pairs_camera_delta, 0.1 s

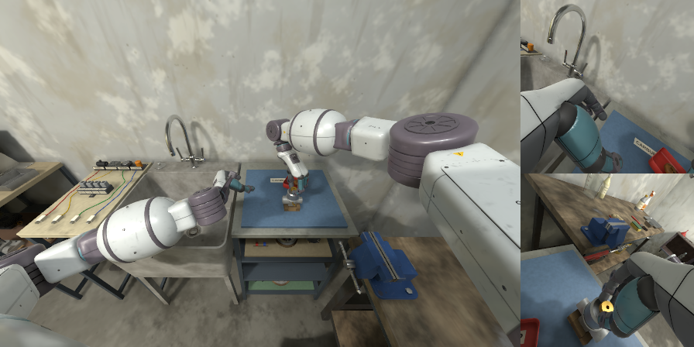R 147 60 750, -1 78 63, 47 56 -69, 17, tips 21 39 153, 33 75 154, 8 77 154. L -67 37 697, 62 11 77, 66 46 -59, 45, tips 21 -13 153, 21 -103 155, 9 -55 92. Camera 655, 0 -78 -62

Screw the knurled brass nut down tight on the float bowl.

R: position x=+1 y=+0 z=+0 rotation rx=-0.5 ry=+20.0 rz=+16.6 grip=-15 thumb thumb_x=+2 thumb_y=+14 thumb_z=-4 index index_x=-1 index_y=-7 index_z=-2 middle middle_x=+0 middle_y=-7 middle_z=-2 | L: position x=+1 y=-1 z=+0 rotation rx=+0.1 ry=+0.0 rz=+0.0 grip=-1 thumb thumb_x=+0 thumb_y=+0 thumb_z=+0 index index_x=+0 index_y=-1 index_z=+0 middle middle_x=+0 middle_y=+0 middle_z=+0
